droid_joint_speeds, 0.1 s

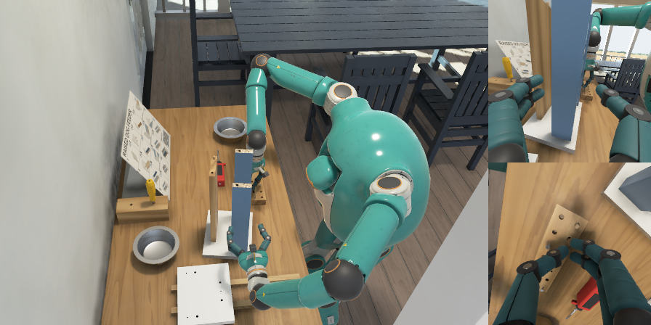R joints 95 64 -106 126 -102 60 -124, 340 -189 74, 0 0 -100, 88 47 0, 1, tips 0 -10 145, 12 9 147, -12 7 146. L joints 87 71 -121 97 41 64 120, 421 140 209, 6 -100 2, -100 -6 4, 80, tips 0 49 145, 12 -48 147, -12 -47 146. Torso joints 477. Base. Camera 576 954 1283, -12 -72 -68, -99 13 4

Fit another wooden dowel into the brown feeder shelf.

[0.04, 0.03, 0.02, 0.03, 0.05, 0.03, -0.02, 1.00, 0.000, 0.000, 0.000, 0.000, 0.000, 0.000, 0.000, 0.000, 0.000, 0.00, 0.00, 0.00, 0.00, 0.00, 0.00, 0.00, 0.36, 0.000, 0.000, 0.000, 0.000, 0.000, 0.000, 0.000, 0.000, 0.000, 0.000, 0.000, 0.000, 0.00]
